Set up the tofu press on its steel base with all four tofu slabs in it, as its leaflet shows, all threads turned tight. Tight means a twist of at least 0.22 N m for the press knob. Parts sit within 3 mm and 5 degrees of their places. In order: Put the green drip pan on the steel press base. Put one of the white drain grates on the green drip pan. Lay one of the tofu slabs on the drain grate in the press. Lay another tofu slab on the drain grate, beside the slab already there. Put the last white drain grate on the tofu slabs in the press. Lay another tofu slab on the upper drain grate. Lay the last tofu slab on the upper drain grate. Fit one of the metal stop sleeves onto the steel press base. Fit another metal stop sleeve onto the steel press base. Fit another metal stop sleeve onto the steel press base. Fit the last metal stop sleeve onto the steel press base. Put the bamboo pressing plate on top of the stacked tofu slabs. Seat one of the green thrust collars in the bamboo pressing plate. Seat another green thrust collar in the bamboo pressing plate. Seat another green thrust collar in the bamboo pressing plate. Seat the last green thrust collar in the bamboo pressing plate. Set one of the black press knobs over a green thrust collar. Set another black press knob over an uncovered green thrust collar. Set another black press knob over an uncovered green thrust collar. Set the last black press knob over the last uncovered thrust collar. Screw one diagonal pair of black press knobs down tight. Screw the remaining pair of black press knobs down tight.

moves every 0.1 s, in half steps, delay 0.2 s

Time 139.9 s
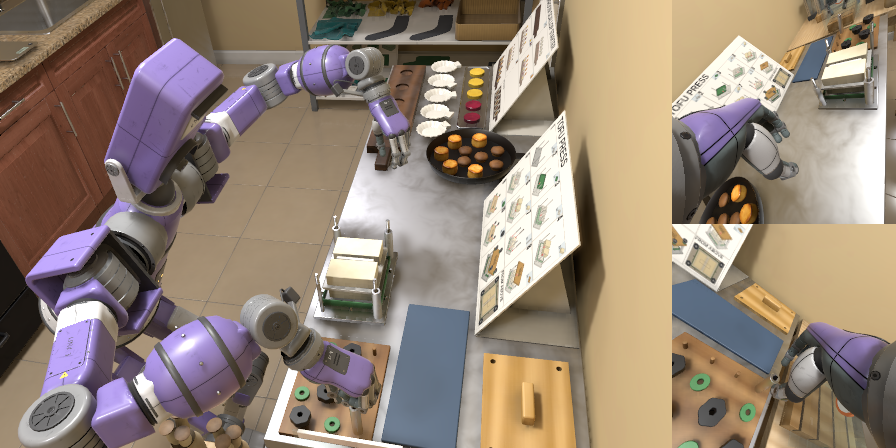C540 R488704385500600500597500477020t515522624i515571626m507543574r490540566e399660351 L513692539500600499447501585042t515482625i523424625m506425626r490460566e439666590

R500522500t500505500i500494500
R500512500i500494500
Rt500504500i500494500
Rt499504500i500494500
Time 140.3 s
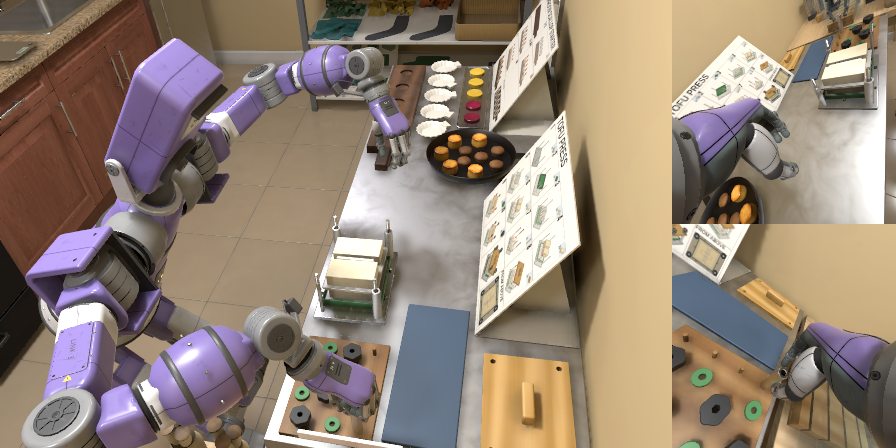C540 R488709385500600500597500477014t515526624i515567626m507543574r490540566e399662350 L513692539500600499447501585042t515482625i523424625m506425626r490460566e439666590

R500500500i500494500
Rt500504500i501493500
Rt500502500i500498499
Rt501505499i501494498r500500499
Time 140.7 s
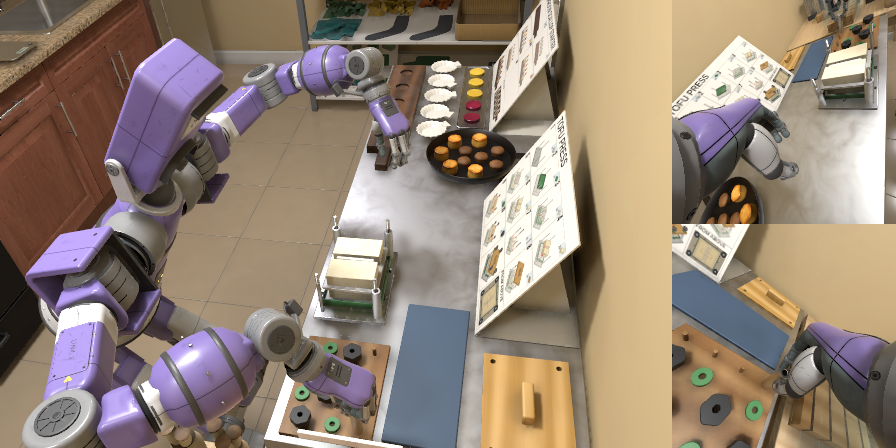C540 R488709385500600500597500477007t515529624i515561626m507543574r490540566e399662350 L513692539500600499447501585042t515482625i523424625m506425626r490460566e439666590

Rt501511497i502489496m500500497r500500497
Rt502515496i503485495
Rm500500497r500500497
Rt501513496i501487496m500500497r500500497
